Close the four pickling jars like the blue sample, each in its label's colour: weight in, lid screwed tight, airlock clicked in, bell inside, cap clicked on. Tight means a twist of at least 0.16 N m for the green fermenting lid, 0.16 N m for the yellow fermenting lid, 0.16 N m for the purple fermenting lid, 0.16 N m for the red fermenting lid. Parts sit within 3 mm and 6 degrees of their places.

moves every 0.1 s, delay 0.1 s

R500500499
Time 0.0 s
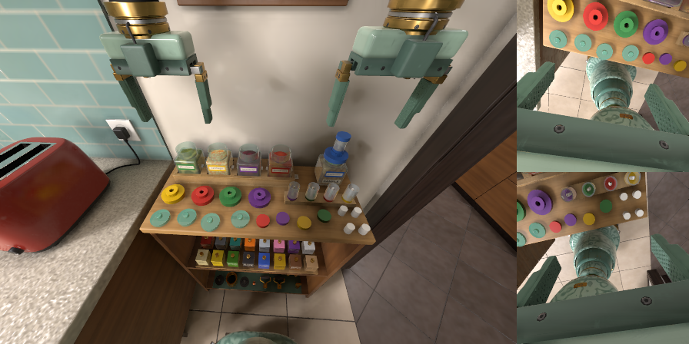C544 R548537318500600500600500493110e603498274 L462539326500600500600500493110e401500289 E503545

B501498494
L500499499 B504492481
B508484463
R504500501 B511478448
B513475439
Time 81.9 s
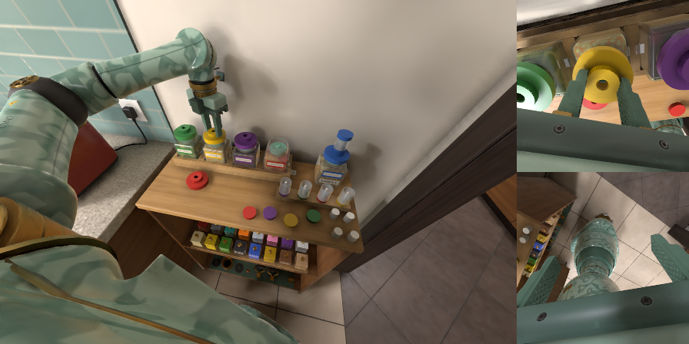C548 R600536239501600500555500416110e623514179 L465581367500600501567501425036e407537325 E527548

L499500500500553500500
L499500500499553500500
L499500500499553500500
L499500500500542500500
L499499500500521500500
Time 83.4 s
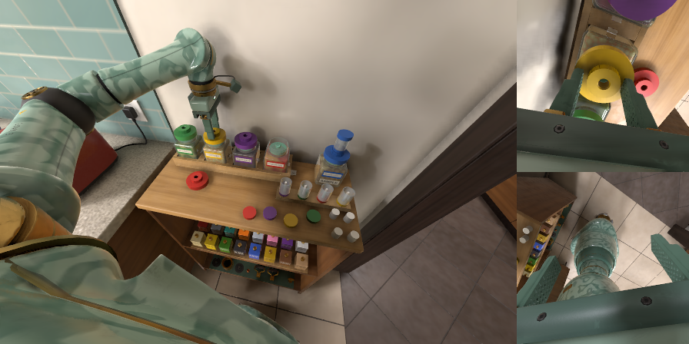C548 R600536239501600500555499416110e623514179 L465581367500600501505501400046e407540325 E527548

L500499499500450500500
L500499500500450500500
L500500500500449500500
L500500499500450500500
L500499499500450500500
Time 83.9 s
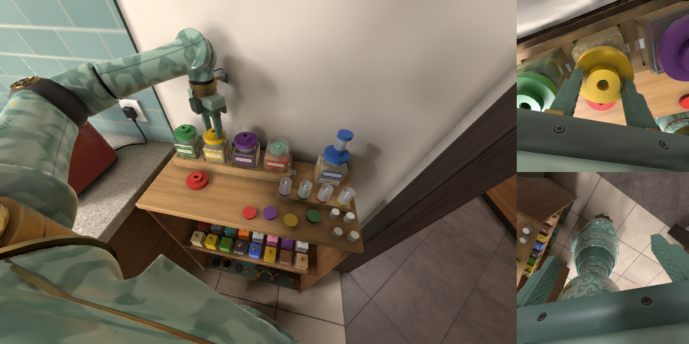C548 R600536239501600500555499416110e623514179 L465581367500600501583501444046e407536325 E527548

L500499499500450500500
L500499500500450500500
L500499500500450500500
L500499500500450499500
L500500500500449500500
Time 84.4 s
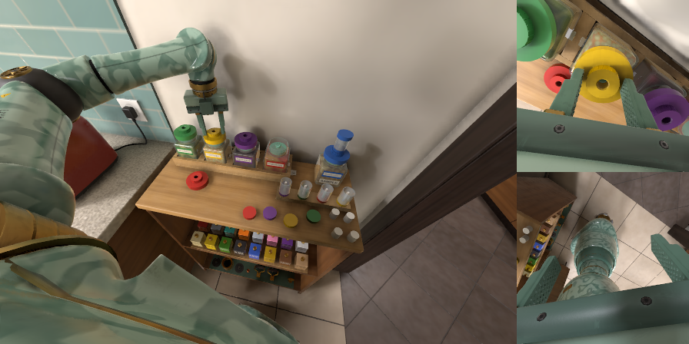C548 R600536239501600500555499416110e623514179 L465581367500600500595500532046e406532325 E527548

L500500500500453500500
L500499499500470500500
hold
hold
L500500500
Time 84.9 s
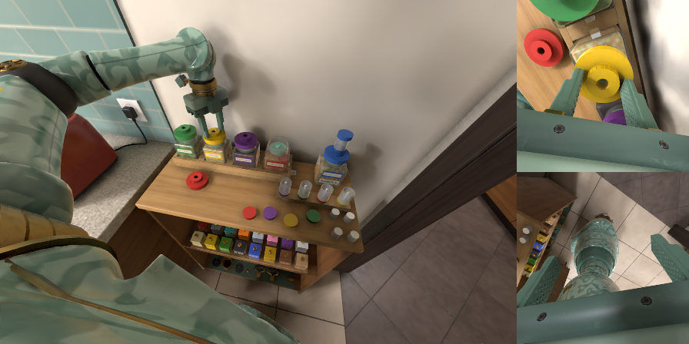C548 R600536239501600500555499416110e623514179 L465581367500600500572500570046e406531325 E527548

L500500500500500500484
hold
hold
hold
L500500500501504500500
L500500500501522500500
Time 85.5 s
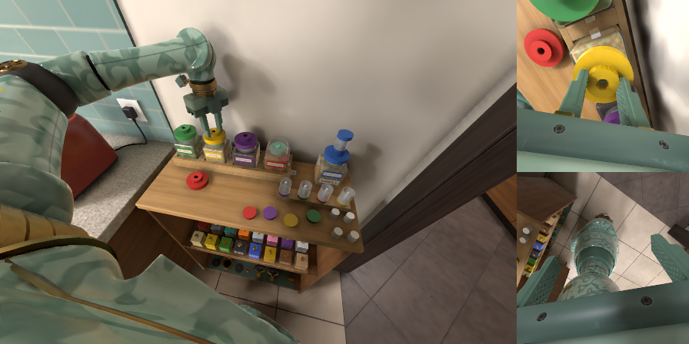C548 R600536239501600500555499416110e623514179 L465581367500600500572500570034e406531325 E527548

L500500500500541500500
L500500500500551500500
L500500499500553500500
L500500499500553499500
L500500500500554499500
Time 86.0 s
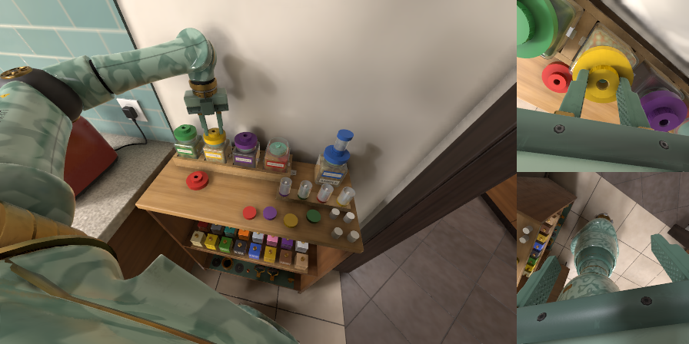C548 R600536238501600500555499416110e623514179 L465581367500600500600500499034e407534325 E527548

L500500500500554500500
L500500500500554499500
L500500500500553499500
L499500500500553500500
L499500500500553500500
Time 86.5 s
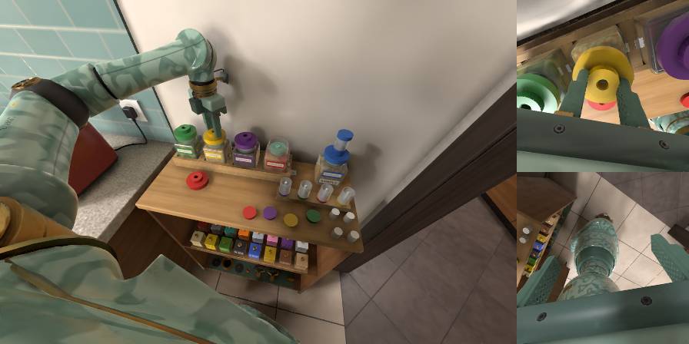C548 R600536239501600500555500416110e623514179 L465581367500600501554501416034e407538325 E527548

L499500500500553500500
L500500500499553500500
L500500500499551500500
L500500500500533500500
L500500500500514500500
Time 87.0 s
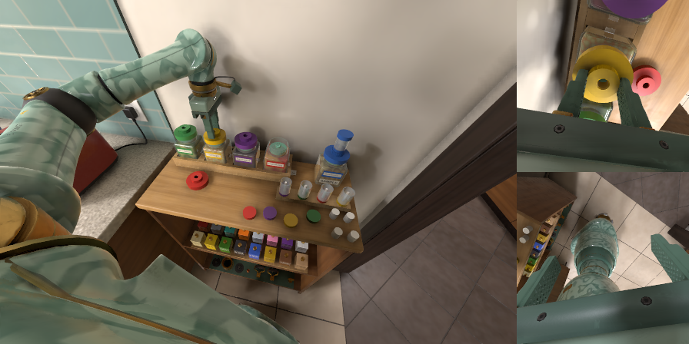C548 R600536239501600500555500416110e623514179 L465581367500600500468500405038e408542325 E527548

hold
hold
L500500500500502500510
L500500500500502500509
hold
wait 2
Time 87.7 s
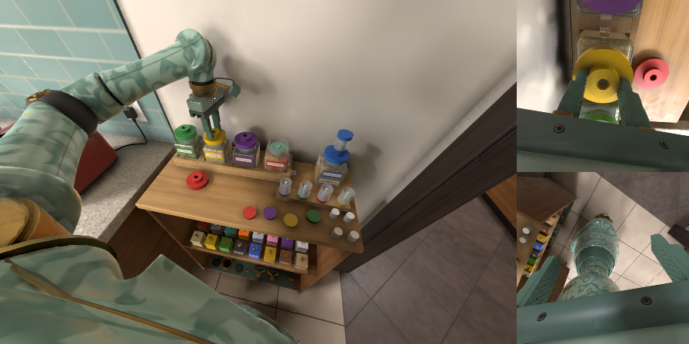C548 R600536239501600500555499416110e623514179 L465581367500600500463500407042e408542326 E527548

hold
L500498500500499500500
L499491499500492500500
L499485499500485500500
L498482496500482500500
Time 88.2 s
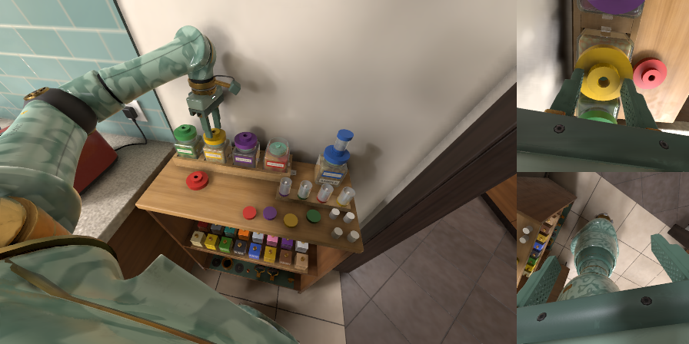C548 R600536238501600500555499416110e623514179 L465578367500600500472500404046e408540326 E527548

L495484491500481500500
L490489485500481500500
L486495480500481500500
L485502478500481500500
L486507478500480500500
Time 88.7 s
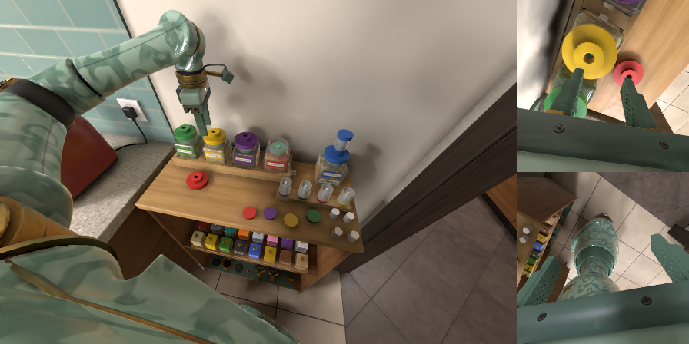C548 R600536239501600500555499416110e623514179 L460574359500600501507501400046e400536321 E527548

L487512479499480500500
L487515480499481500500
L488517482500481500500
L489519483500481500500
L490521485499481500500
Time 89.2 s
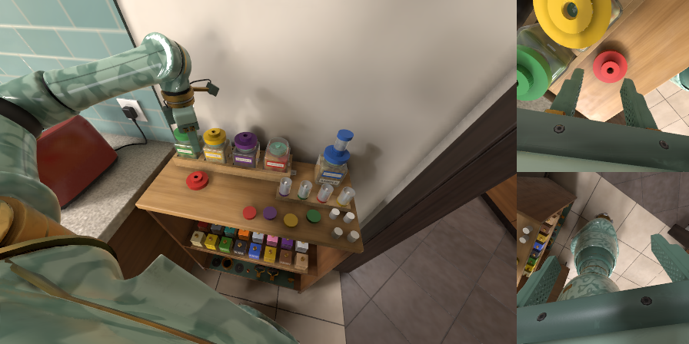C548 R600536239501600500555499416110e623514179 L453582349500600501542501409046e391537313 E527548

L491522487499481500500
L493523489500481500500
L494524490500481500500
L495523492500481500500
L497522495500481500500
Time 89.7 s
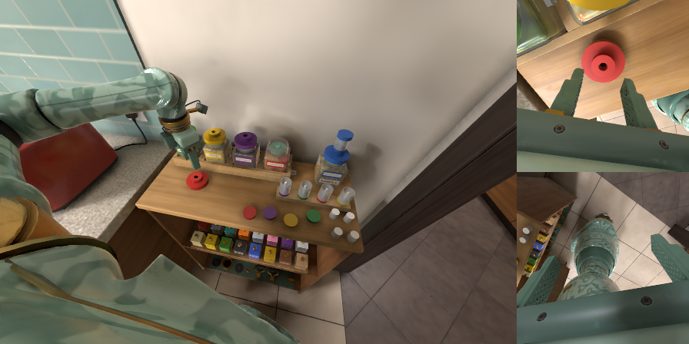C548 R600536239501600500555500416110e623514179 L449595344500600501571500430046e386539309 E527548

L498519497500481500500
L499514498500483500500
L499507499500489500500
hold
L500500500
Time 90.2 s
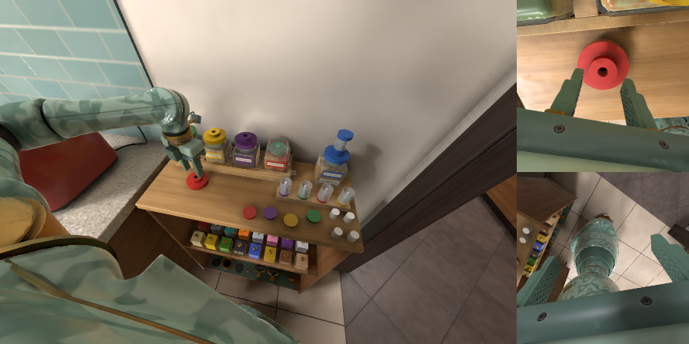C548 R600536239501600500555499416110e623514179 L449601343500600500586500449046e386540308 E527548

hold
L500501500
L500509500
L500517499
L500518499
L500514500
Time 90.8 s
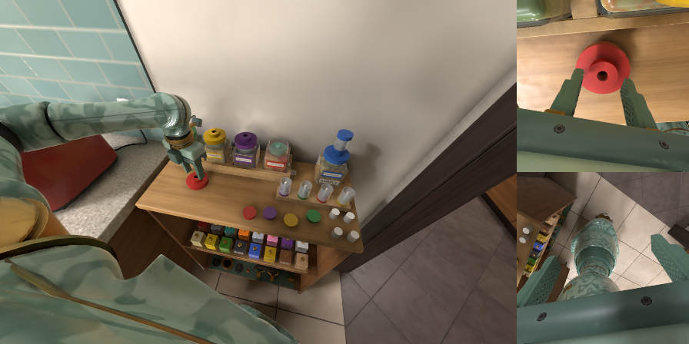C548 R600536239501600500555499416110e623514179 L449606343500600500586500449046e386542308 E527548

L500508500
hold
hold
hold
L500499500500500500485
hold
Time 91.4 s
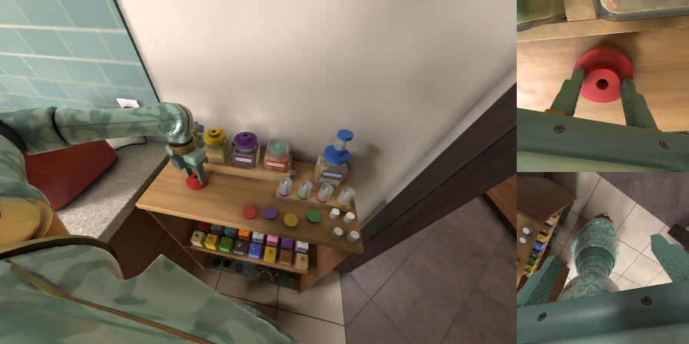C548 R600536239501600500555499416110e623514179 L449609343500600500586500448046e386542309 E527548

hold
hold
L500496499500496500500
L500488499500488500500
L502479499500483500500
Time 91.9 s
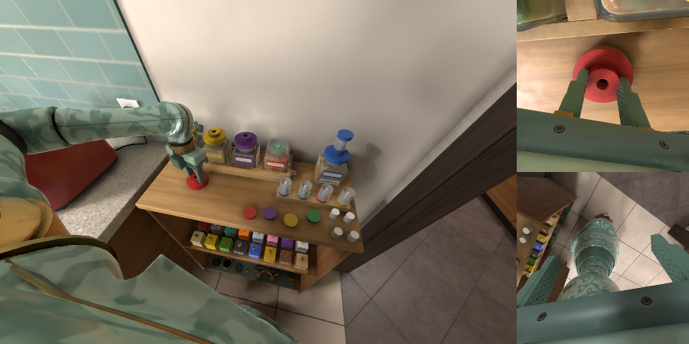C548 R600536239501600500555499416110e623514179 L449608343500600500588500452035e386542308 E527548

L507472498500481500500
L517468496500481500500
L527466494500481500500
L534466494500481500500
L538468494500480500500
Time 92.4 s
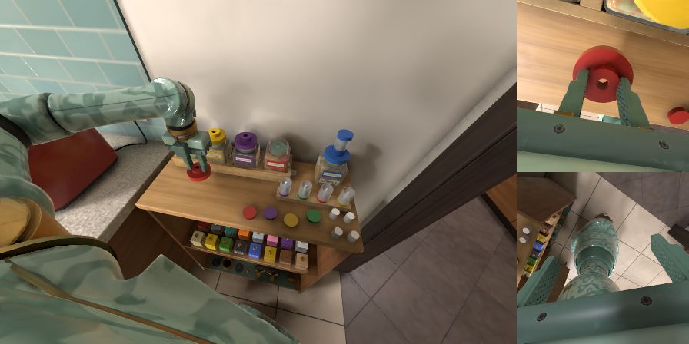C548 R600536239501600500555499416110e623514179 L457592341500600501599500485035e392539314 E527548

L540471496500480500500e531486526
L542473497500481500500
L543475500500481500500
L545478502500480500500
L546482505500480499500
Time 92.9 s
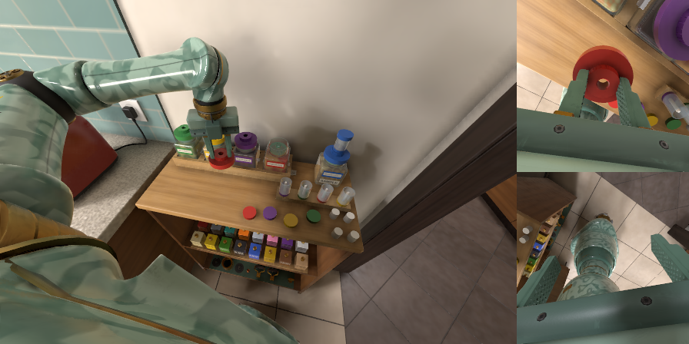C548 R600536238501600500555499416110e623514179 L479578339499600500598501520035e411531327 E527548

L546485509500481499500
L546490513500481499500
L546495518501480499500
L542500521501481499500
L537504524501481499500
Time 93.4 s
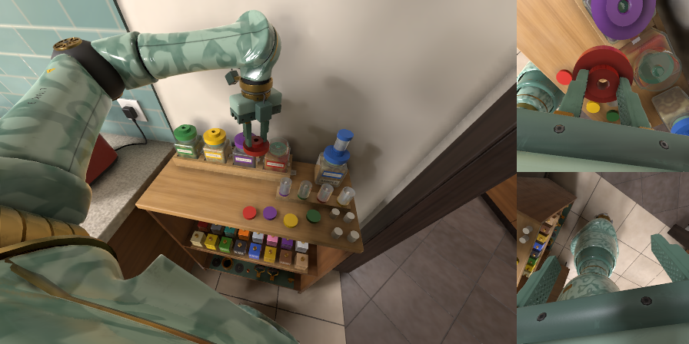C548 R600536238501600500555499416110e623514179 L501572345500600499586501551035e431525333 E527548

L530507523501481499500
L523509520501480499500
L513508515501485500500
L505504507500493500500
L500501502
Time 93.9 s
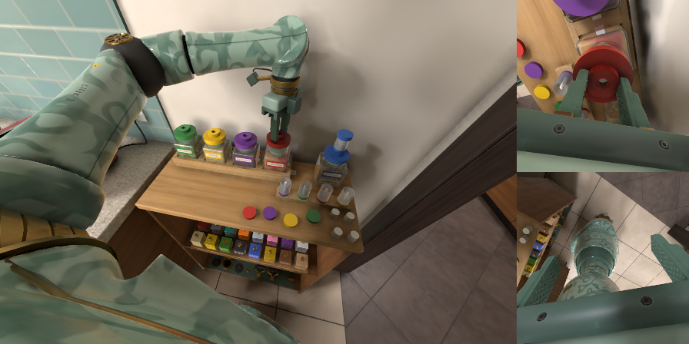C548 R600536238501600500555499416110e623514179 L517575355500600500564500577035e448524334 E527548

hold
hold
hold
L499503500
L499506500
L499508500
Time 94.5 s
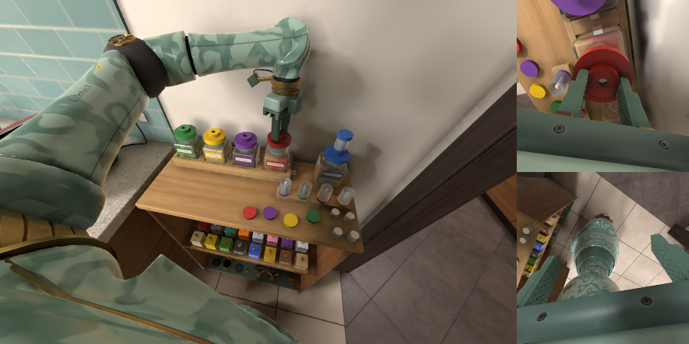C548 R600536238501600500555499416110e623514179 L516576356500600500564500577035e447525334 E527548

L500508499e498509501
L500507499
L500505500501503500500
L500502500500521499500
L500501500500541499500
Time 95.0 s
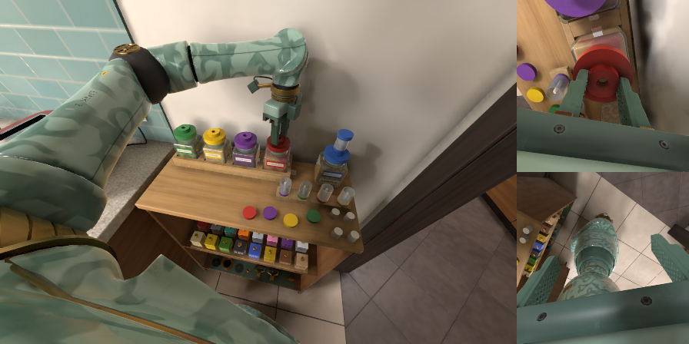C548 R600536238501600500555500416110e623514179 L517580355500600500568500574035e447529335 E527548

L500501500500551500500
L500501500500554500500
L500501500500554500500
L500501500500554500500
L500501500500554499500e502518500
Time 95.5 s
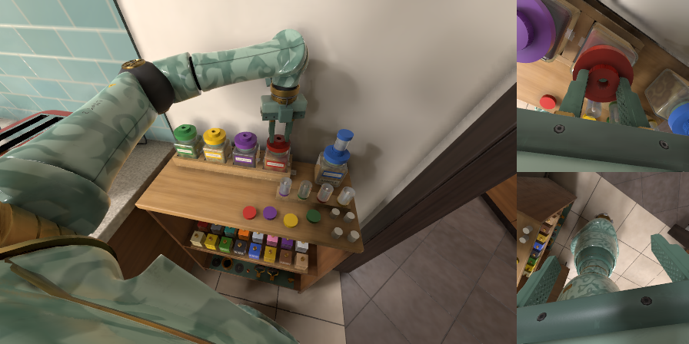C548 R600536238501600500555500416110e623514179 L516580355500600500599500490035e448535335 E527548

L500501500500554499500
L500501500500554500500
L500501500500553500500
L500501500500553499500e504519499
L500501500500554499500
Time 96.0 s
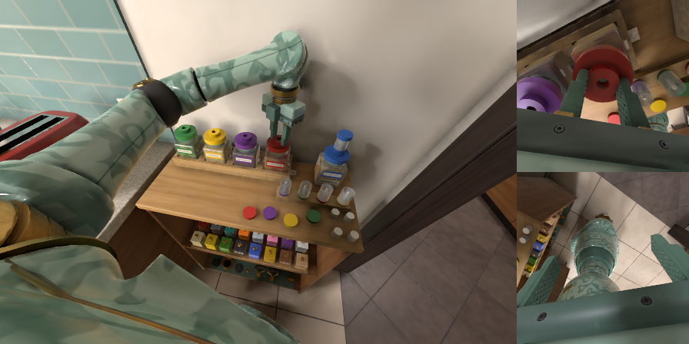C548 R600536239501600500555499416110e623514179 L516580356500600500548500412035e449544335 E527548

L500501500500554499500
L500501500500550500500
L500501500500533500500e502504499
hold
hold
